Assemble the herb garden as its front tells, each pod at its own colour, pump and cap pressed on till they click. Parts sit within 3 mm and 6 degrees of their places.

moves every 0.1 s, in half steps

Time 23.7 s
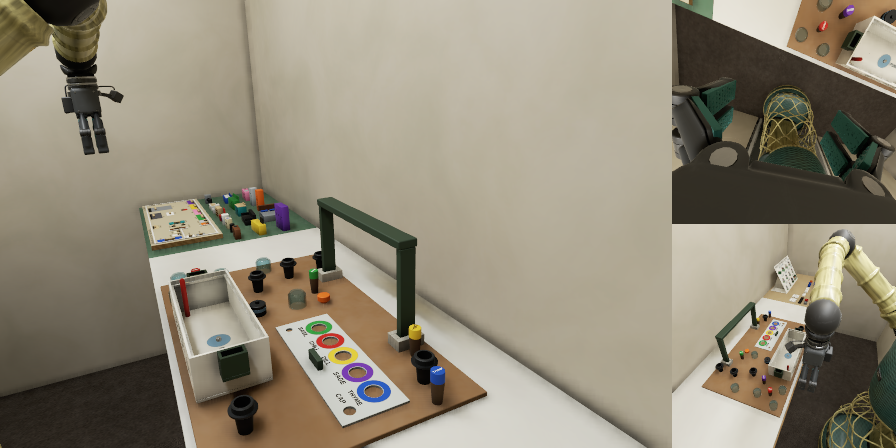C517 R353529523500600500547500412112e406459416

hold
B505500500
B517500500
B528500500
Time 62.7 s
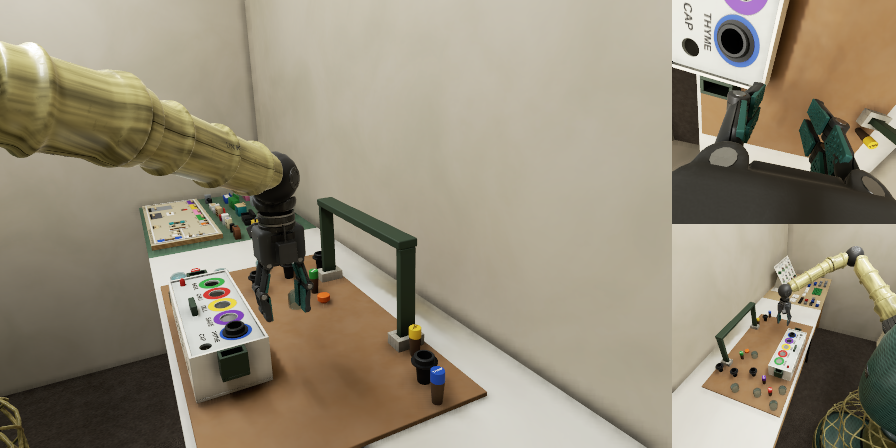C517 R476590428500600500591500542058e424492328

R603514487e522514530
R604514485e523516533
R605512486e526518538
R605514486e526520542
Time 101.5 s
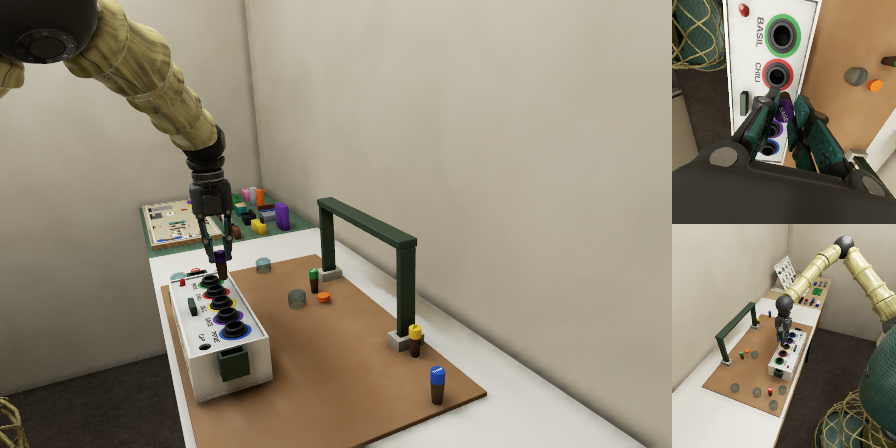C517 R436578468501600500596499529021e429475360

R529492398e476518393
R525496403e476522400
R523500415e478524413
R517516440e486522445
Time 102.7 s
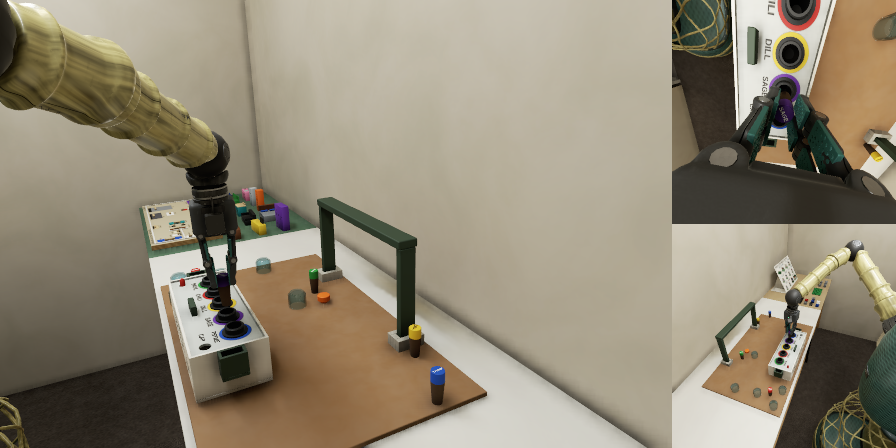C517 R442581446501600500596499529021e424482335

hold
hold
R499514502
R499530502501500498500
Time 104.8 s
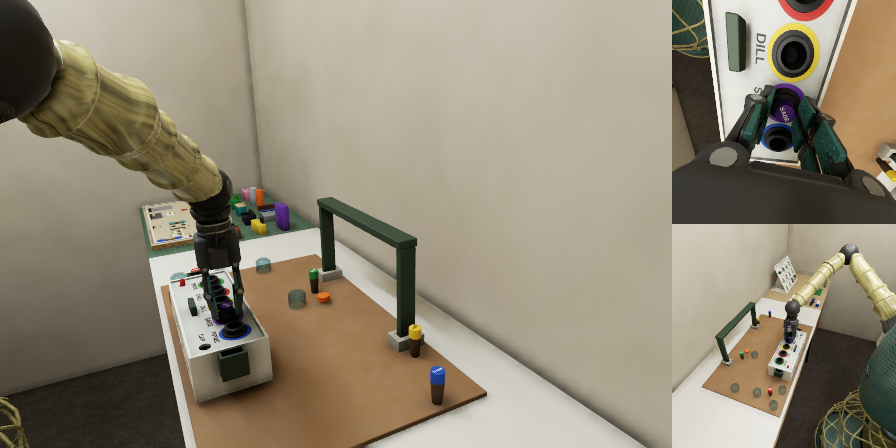C517 R442597446502600500596498529033e428487340

R496450505500500500513e489484490
R486438525e492476506
R474442548e499466535
R463470576e512466573
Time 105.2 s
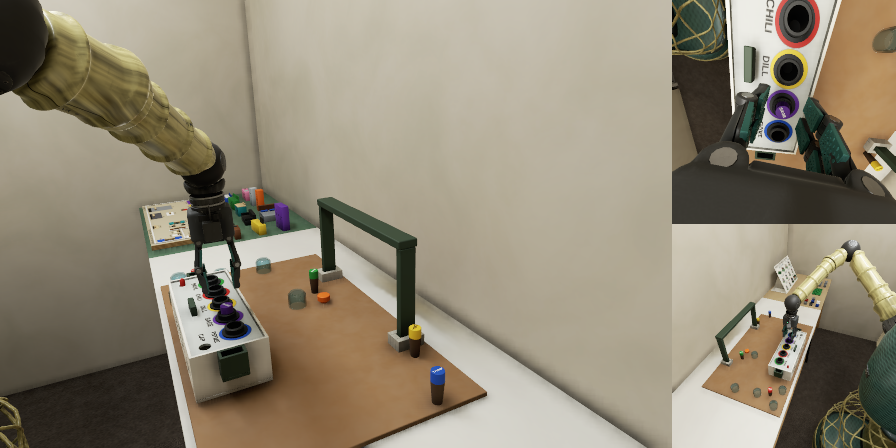C517 R438585453502600500596498529046e427482342

R455500595e522474600
R451516600e524482613
R451516600e521484612
R450514597e516490612
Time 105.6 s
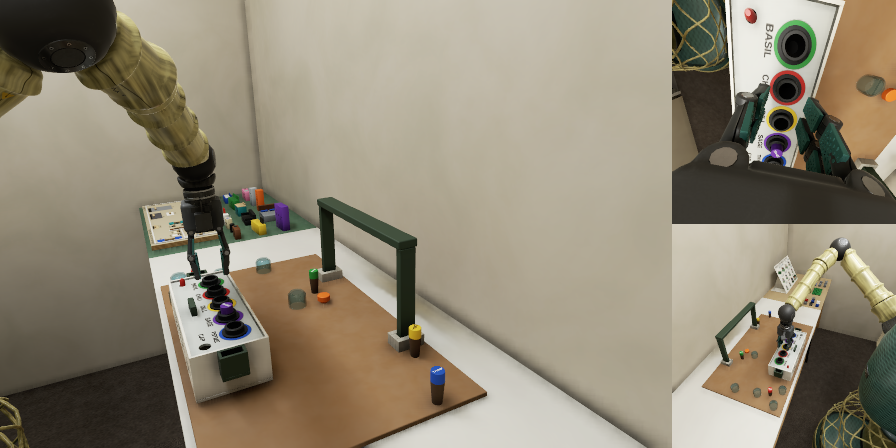C517 R428588474502600499596498528046e431477365

R449514599e512494611
R449516599e508498612
R451516600e504500613
R451516600e500504611
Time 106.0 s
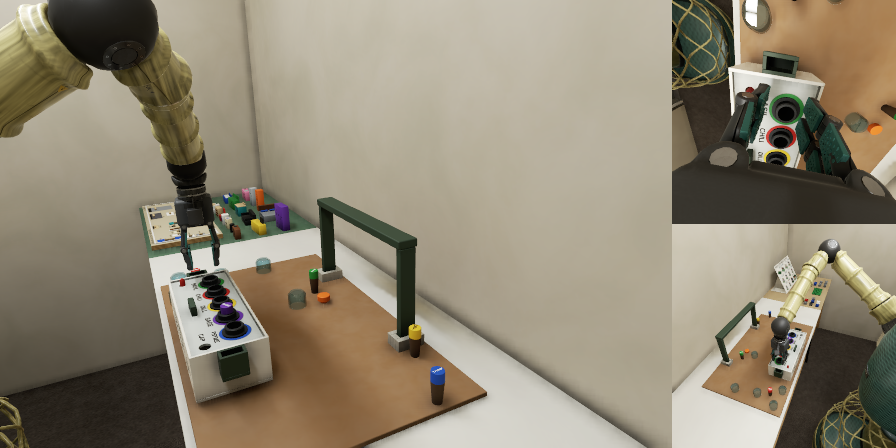C517 R417591496502600499596498529046e433476390

R451516600e494506609
R451516600e490510608
R452514598502500501500e488512603
R453516592e486514596
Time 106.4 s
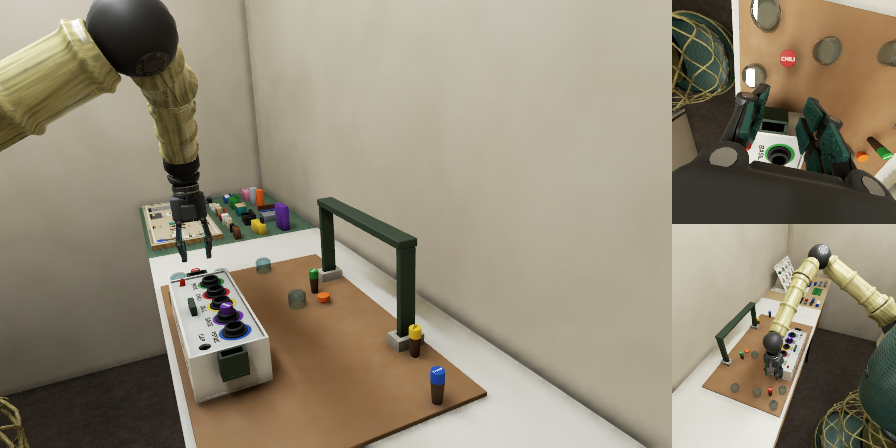C517 R407594517502600499596498528046e431478414

R459520581e484518587
R473530557
R486534529
R495524509
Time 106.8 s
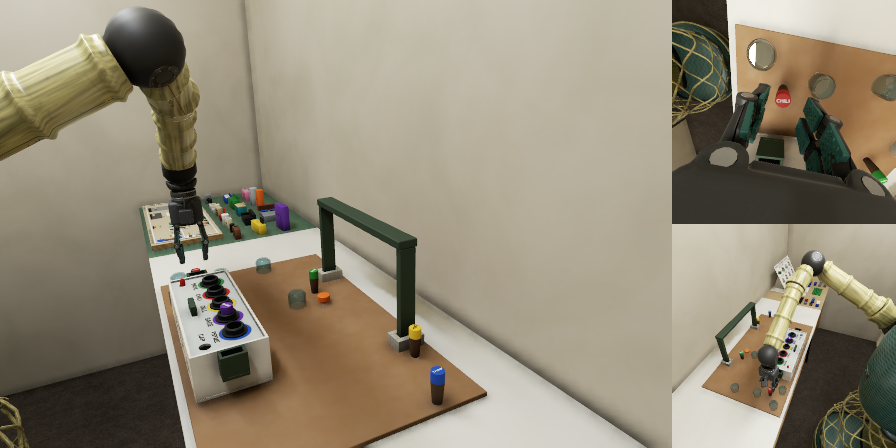C517 R402601527502600499596498528046e429481428

hold
hold
hold
R501518498
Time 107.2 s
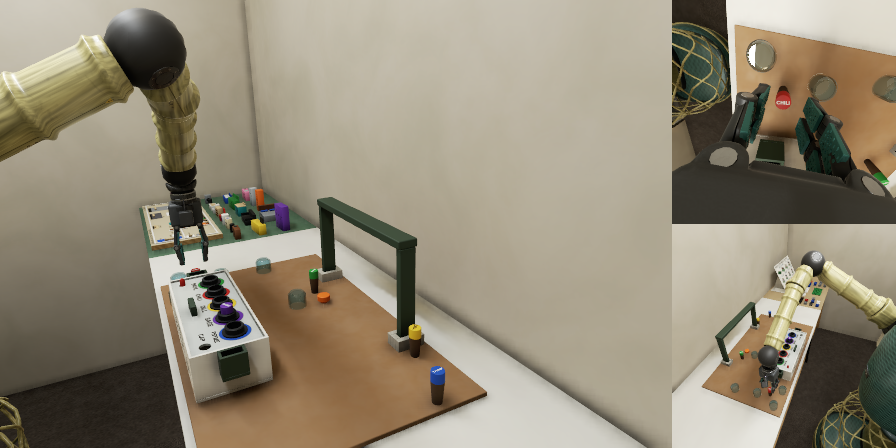C517 R402601527502600500596498528046e429482429

R499536497499500502500
R499540497e510528507
R500532500
R500524500
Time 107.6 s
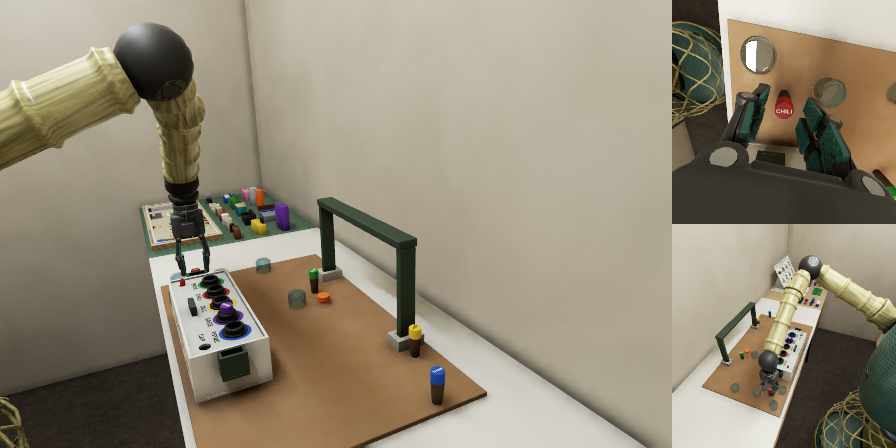C517 R402609527501600499596499528046e430486431

R500516500
R499508502
hold
hold
R500498500500500500474
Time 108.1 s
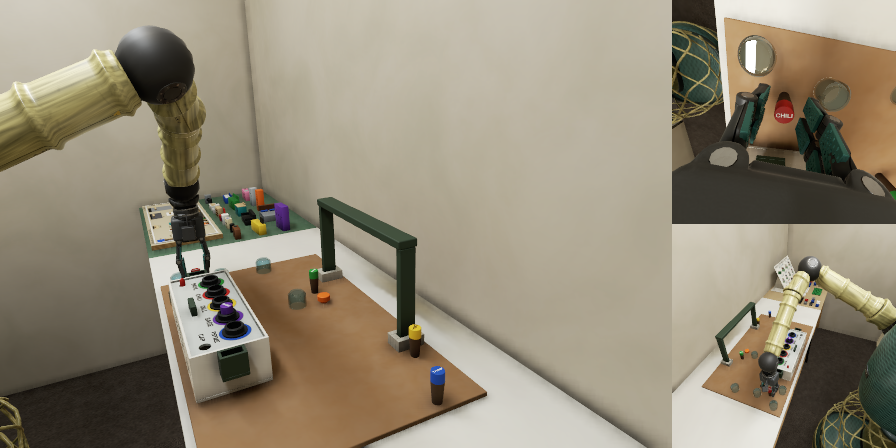C517 R402611527501600499596499528046e430487432

hold
hold
hold
hold
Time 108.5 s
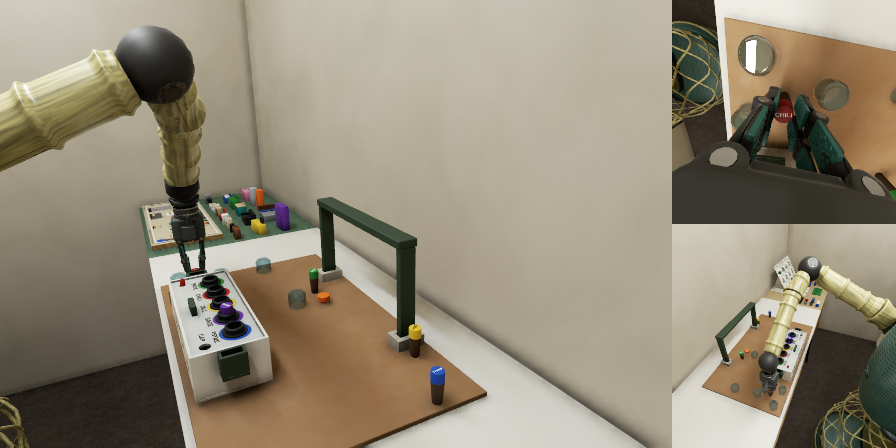C517 R402611527501600499596499528022e430487432

hold
hold
hold
R499500497
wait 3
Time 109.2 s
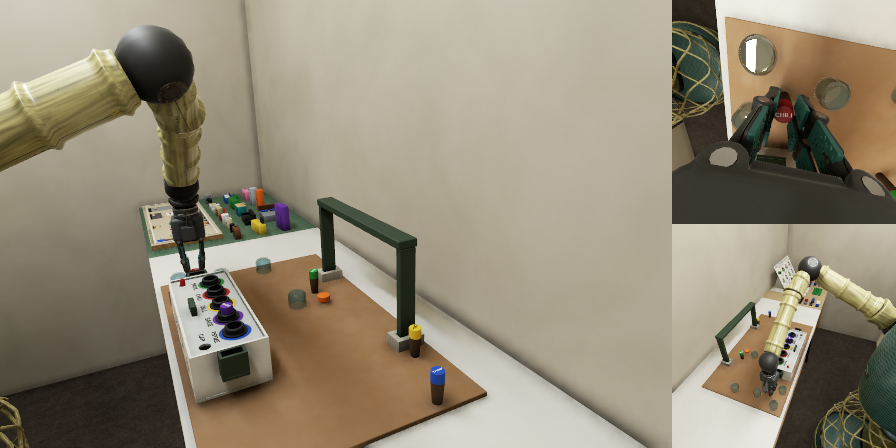C517 R402611527501600499596499528022e430487432

R500478500
R503456499e497478482
R504432493e496466467
R507418483e496458455
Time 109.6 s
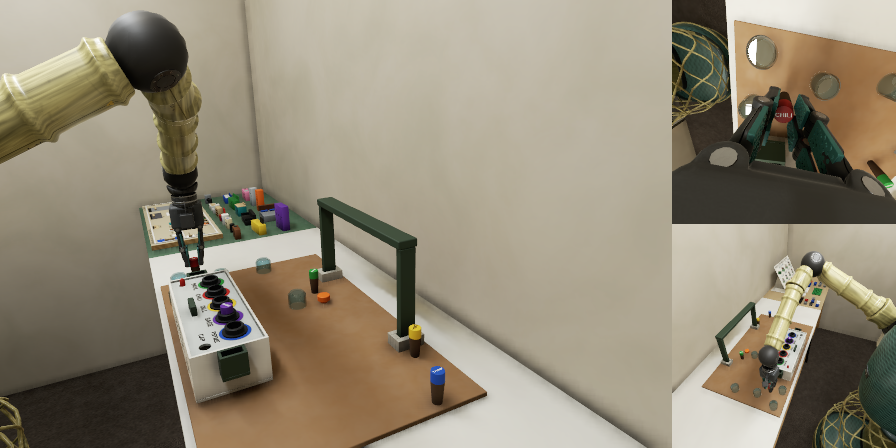C517 R402600526501600500596499528022e429483428

R517416466e499456439
R527424450e501460425
R536440434e505470413
R539454424e507480406
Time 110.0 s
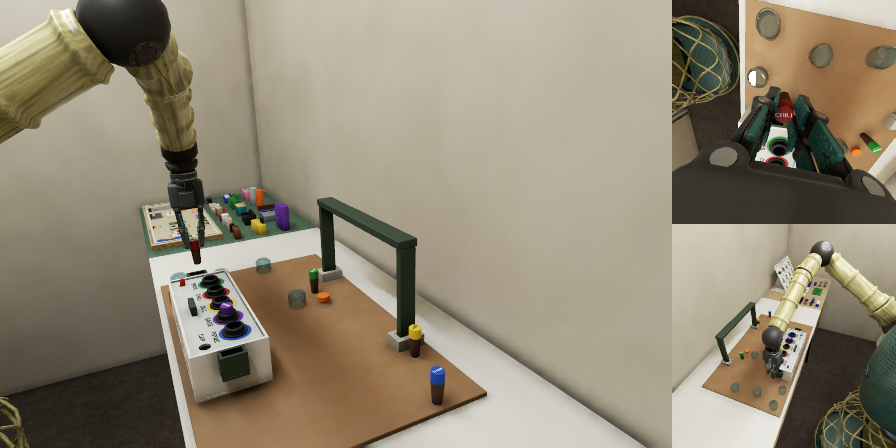C517 R408585514501600500596499528022e430474412

R543466419e508486404
R546474416e506492403
R545478414e505496401
R545478414e500498401
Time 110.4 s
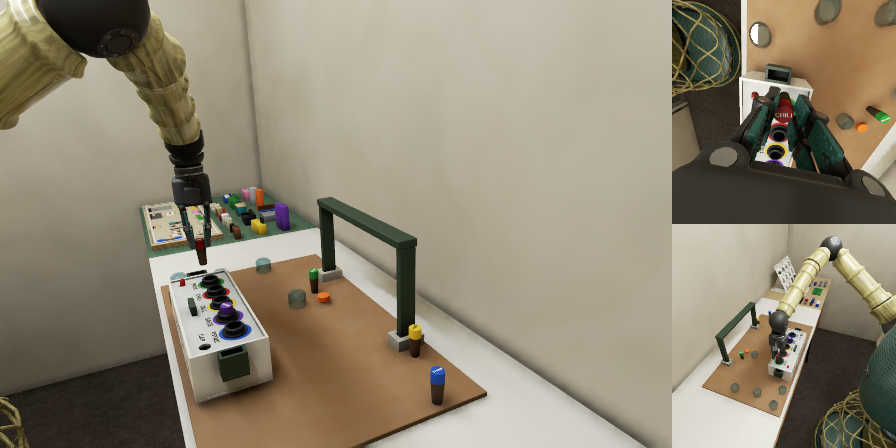C517 R418579495501600500596499529022e431472390

R547478414e498500403
R546480416e495504404
R539492424e495510417
R534506435e496514434
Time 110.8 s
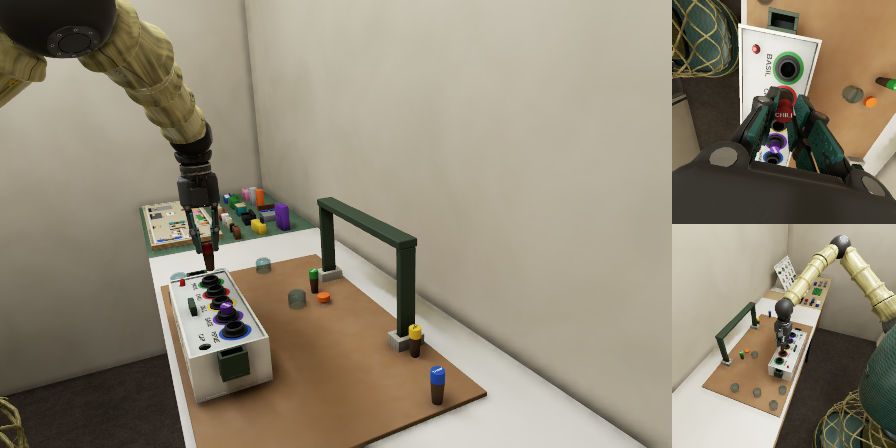C517 R427576478501600500596499529022e430473369

R521522461e501516465
R510532482e505514491
R501524496e505508504
Re503504503
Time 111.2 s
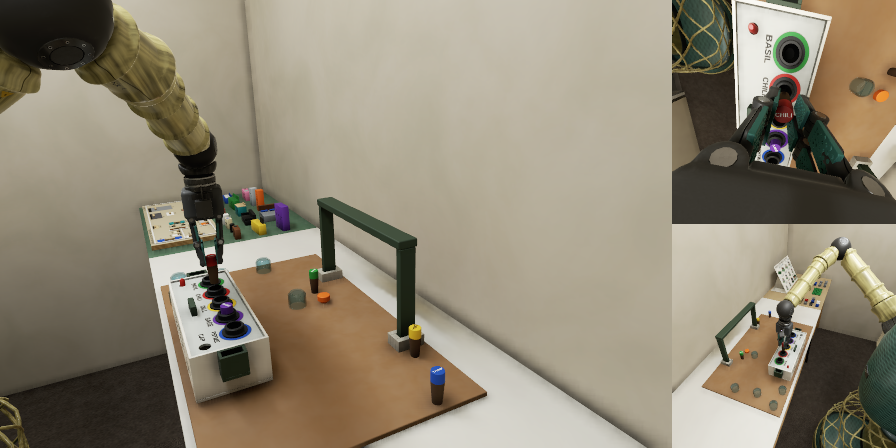C517 R429582474501600499596500529022e431476364

hold
hold
R501512504499500497500
R500528506
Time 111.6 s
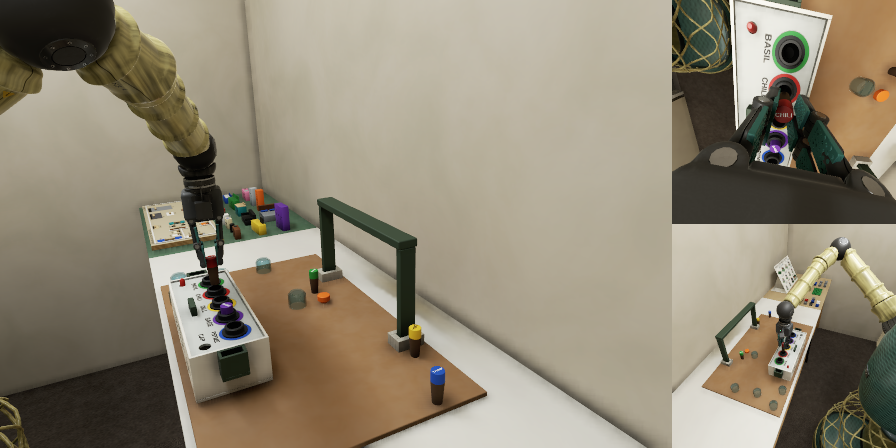C517 R429583474502600499596499529022e431476365

R498540506
R497542501
R499540497e511520510
R500534500e511520506
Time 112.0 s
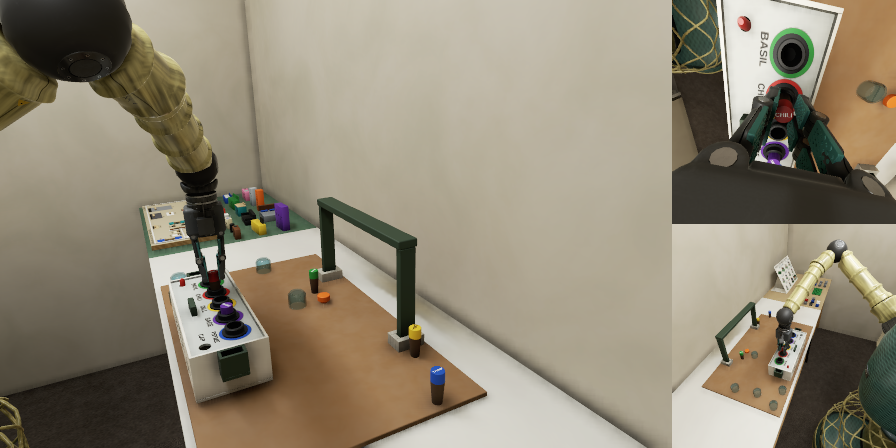C517 R429592475502600499596499528022e433479369

R500528500
R499524502
R497516501
R498512499
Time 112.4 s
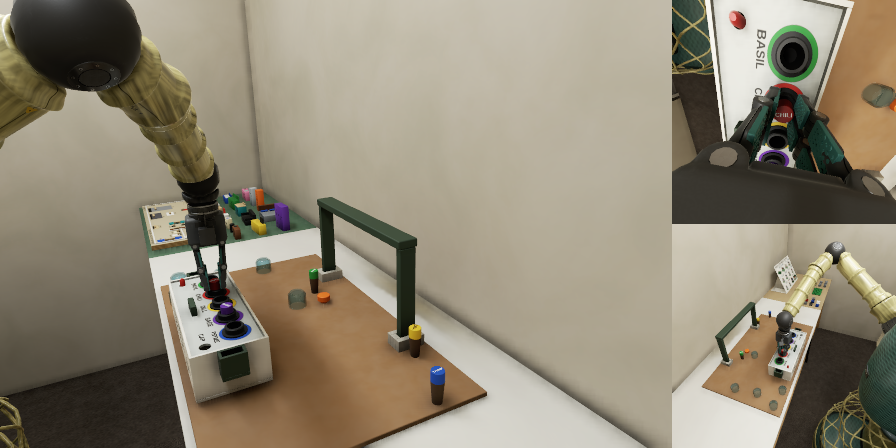C517 R429597475502600499596499528022e435482371

R500506500
R500502500500500500511
hold
hold
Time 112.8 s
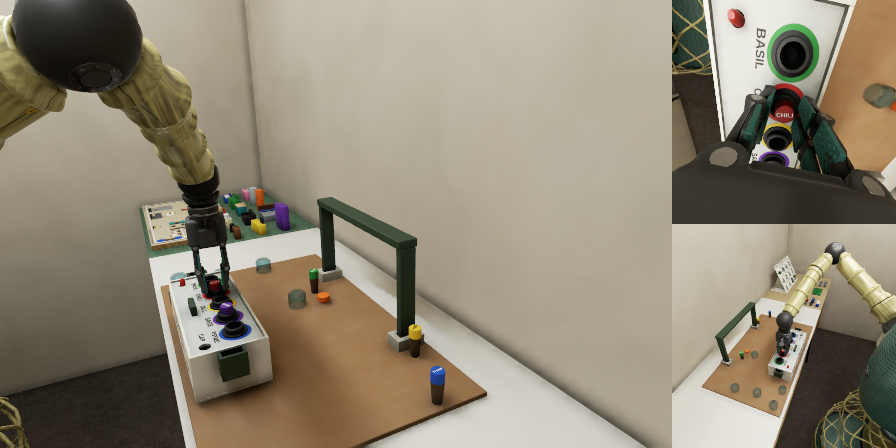C517 R429597475502600499596499528033e435482371

hold
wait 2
R499478502
R501452503500500500513e490484486
R515430513e487478487
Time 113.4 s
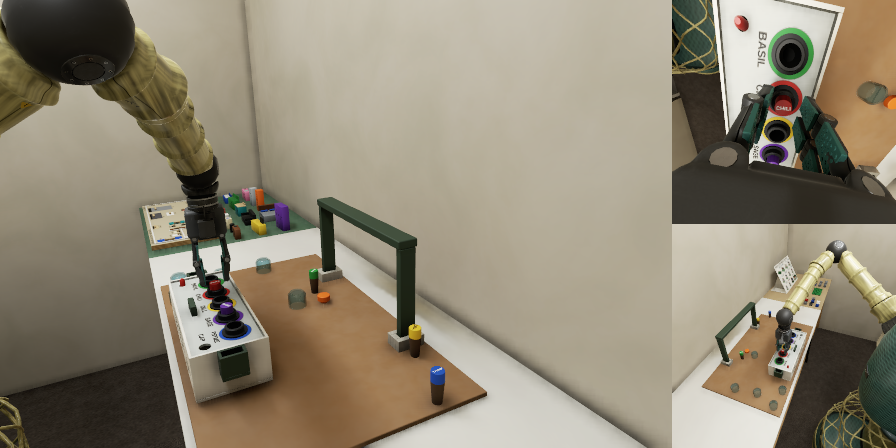C517 R430591475502600499596499528046e434480369

R532426525500498500500e490480499
R555444545500496500500e499490523
R573466559500494500500e507502544
R582478566500494500500e511510556
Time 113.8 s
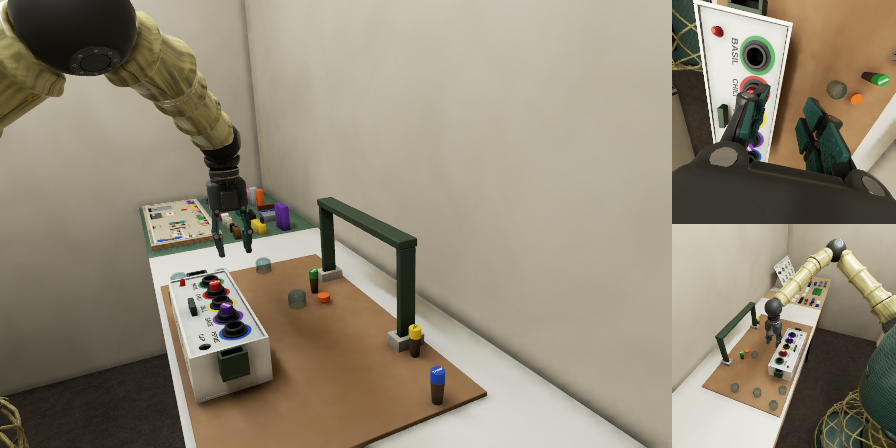C517 R443579485502600499595499532046e433478373

R582478566500494500500e511514556
R580476564500494500500e511516558
R582478564501494498500e510516560
R584480567501496498500e509516564
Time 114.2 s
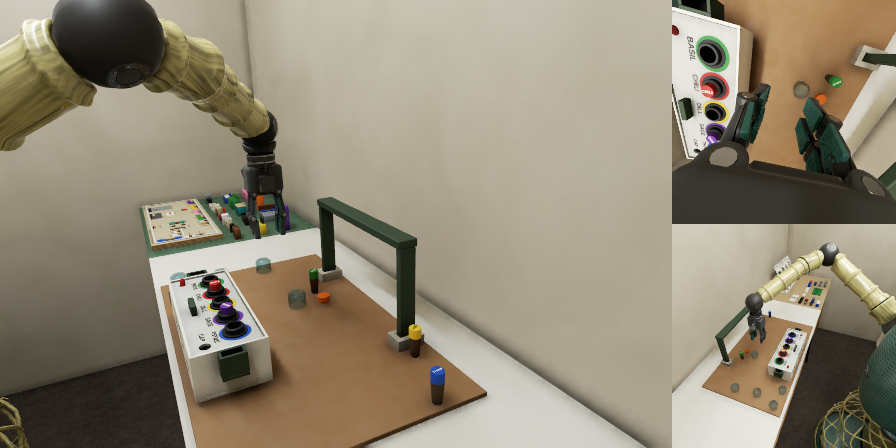C517 R460574499501600499593499536046e436481386

R582478566501496498500e508518568
R582478566501494498500e507524570
R578484563501494498500
R565514552501496498500
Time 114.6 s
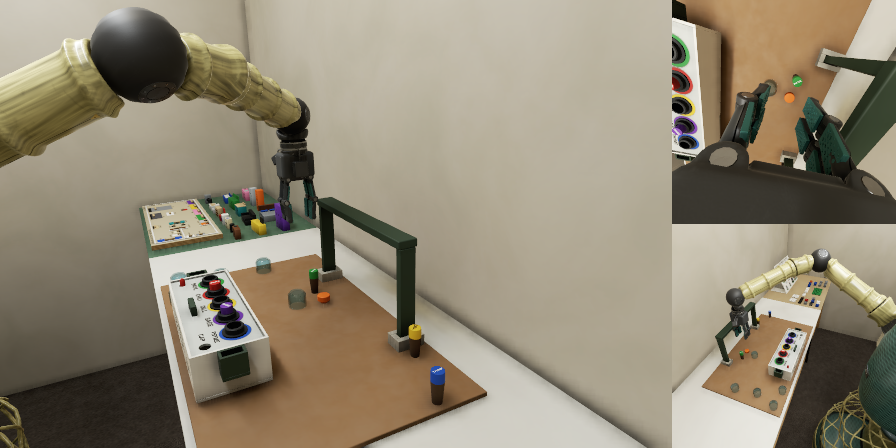C517 R477570512501600499592500539046e437486401

R548546539501496498500
R527574521e512546529
R509584505e513544511
R499574497e512536502
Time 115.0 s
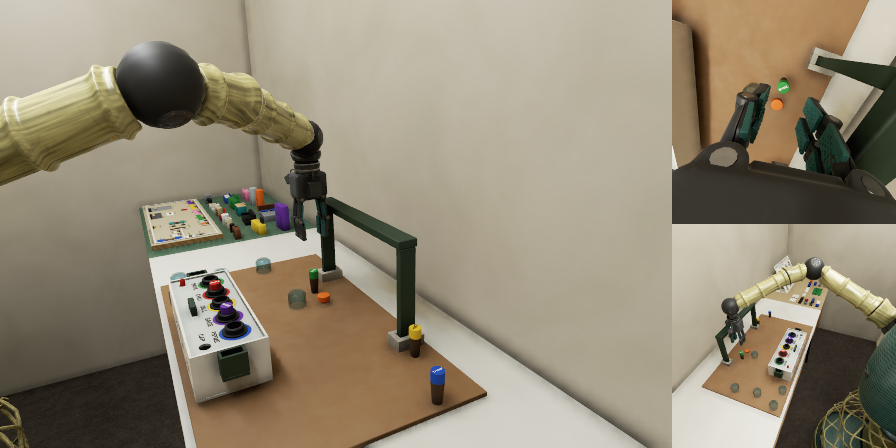C517 R482586516501600499591499540046e439495409

R498550499e506522500
R497526501e504512501
Re500502500
hold
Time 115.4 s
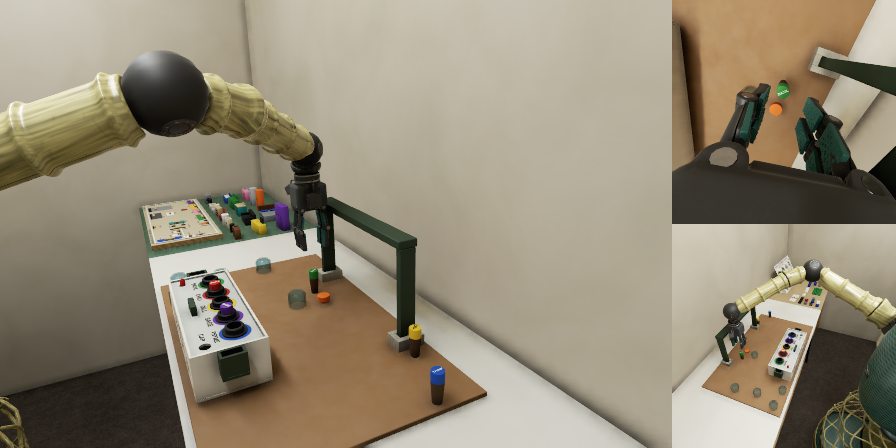C517 R482591516502600499591499541046e440498410

hold
R498520499
R496540499502500501500
R496552499
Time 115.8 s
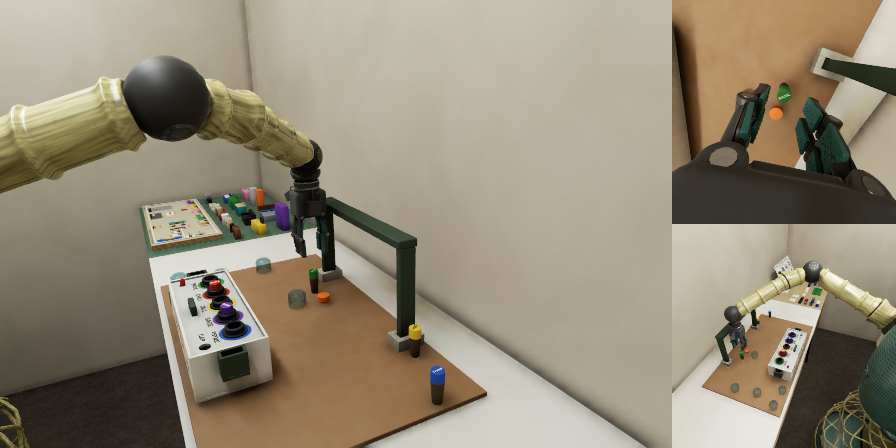C517 R482596516501600500591499541046e441500410

R498552499
R497548501e506528506
R499542502e505524504
R500536500e504520506
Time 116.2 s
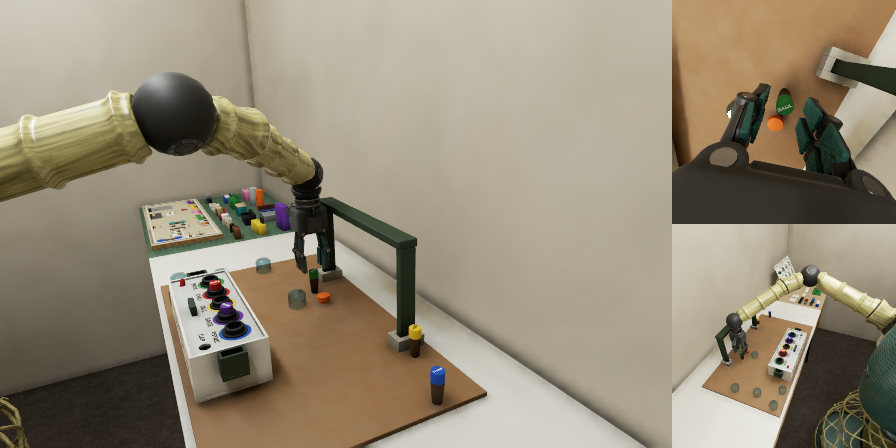C517 R482606516501600500591499540046e442505411

R500528500e503514503
R498520499e503512503
R498512499e502508501
R500506500
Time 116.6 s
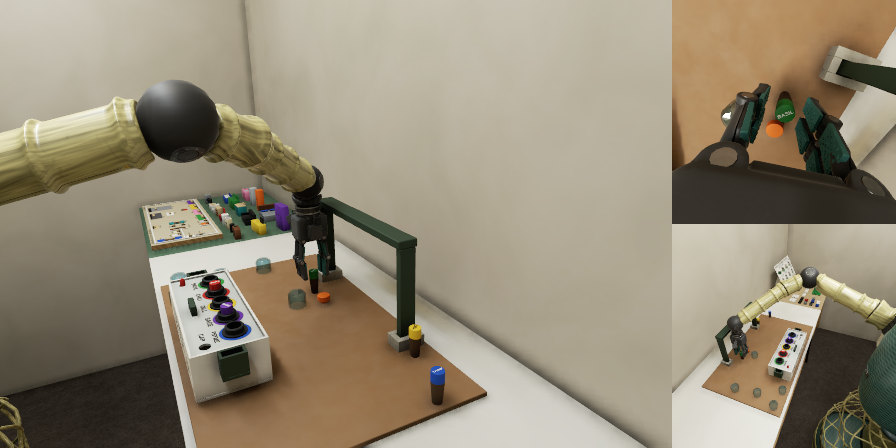C517 R482611516501600500591499540046e442508412

hold
R500498500500500500474
hold
hold
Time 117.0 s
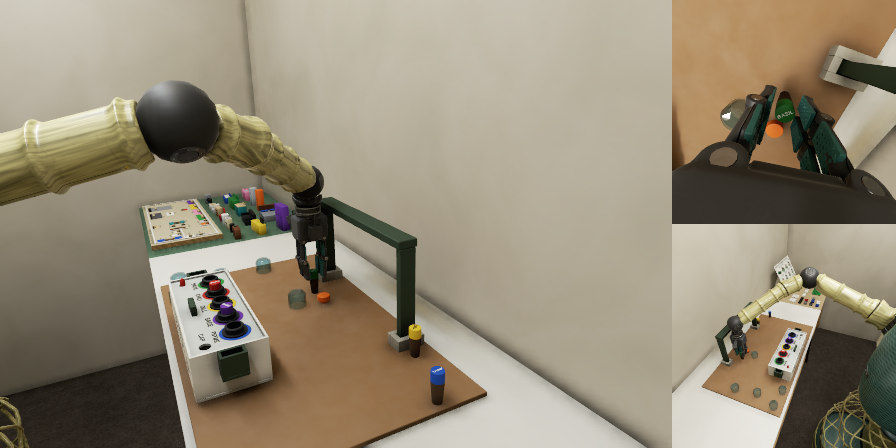C517 R482610516501600500591499540022e443508412

hold
hold
hold
R499478502
R499454502
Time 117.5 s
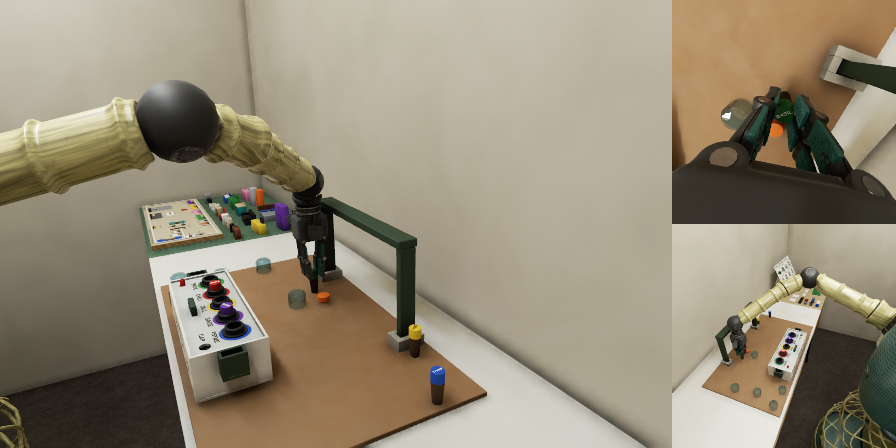C517 R482609516501600500591499540021e442507412

R500426500
R498412499e491458482
R498398499e489454482
R491404495e487452481
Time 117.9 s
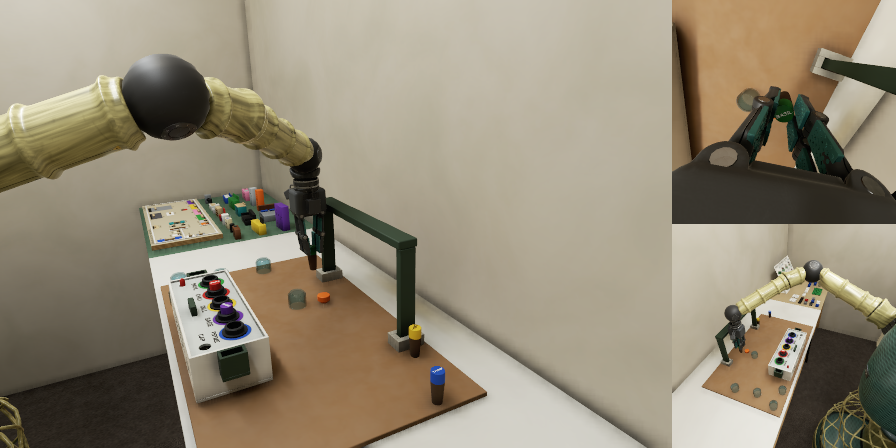C517 R482591516502600500591498540021e440498409

R463424484e489452469
R431450472e490452453
R414474460e490456446
R409488456e490462446
